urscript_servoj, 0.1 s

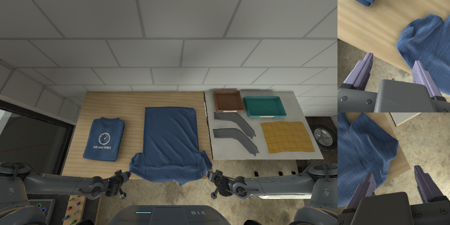R joints 39 61 -131 118 8 -59 118, 114 -303 132, 16 -11 -98, -29 -96 6, 75. L joints 41 60 -133 118 8 -58 119, 113 305 132, 16 11 -98, 29 -96 -6, 76. Torso joints 786. Base. Head 0 69. Camera 216 0 1014, 36 0 -93, 0 -100 0
servoj([0.6868, 1.0597, -2.2807, 2.0547, 0.1407, -1.0213, 2.0675]) # right
rq_move(52) # right
servoj([0.7164, 1.0515, -2.3195, 2.0540, 0.1461, -1.0177, 2.0820]) # left
rq_move(50) # left
set_torso([0.786])
set_base([0.000, 0.000, 0.0000])
set_head([-0.0001, 1.1989])

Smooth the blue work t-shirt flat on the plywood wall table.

servoj([0.6866, 1.1561, -2.1752, 2.0683, -0.0737, -0.8931, 2.0209]) # right
rq_move(28) # right
servoj([0.7242, 1.1542, -2.2356, 2.0673, -0.0265, -0.8778, 2.0063]) # left
rq_move(28) # left
set_base([0.000, 0.000, 0.0001])
